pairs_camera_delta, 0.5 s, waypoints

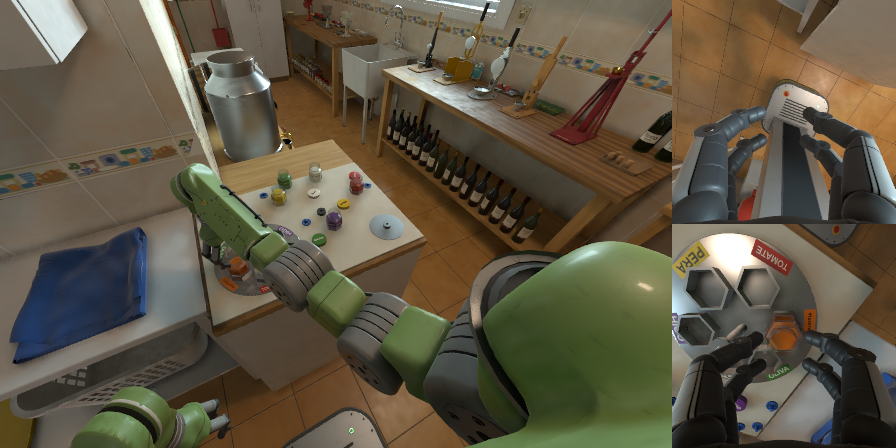R -301 87 728, -1 67 74, -55 61 -56, 44, tips 18 -30 146, 18 30 147, -18 30 147, -18 -30 147. L -263 426 499, 0 67 74, 67 -54 50, 40, tips 18 28 147, 18 -28 146, -18 -28 146, -18 28 147. Base. Camera 710, 0 -68 -74

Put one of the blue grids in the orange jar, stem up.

R: position x=+0 y=-8 z=-9 rotation rx=+0.0 ry=+0.0 rz=+0.0 grip=-1 thumb thumb_x=+0 thumb_y=+0 thumb_z=+0 index index_x=+0 index_y=+0 index_z=+0 middle middle_x=+0 middle_y=+0 middle_z=+0 ring ring_x=+0 ring_y=+0 ring_z=+0 | L: position x=+0 y=+0 z=+0 rotation rx=+0.0 ry=+0.5 rz=+0.2 grip=-1 index index_x=+0 index_y=+0 index_z=+0 middle middle_x=+0 middle_y=+0 middle_z=+0 ring ring_x=+0 ring_y=+0 ring_z=+0
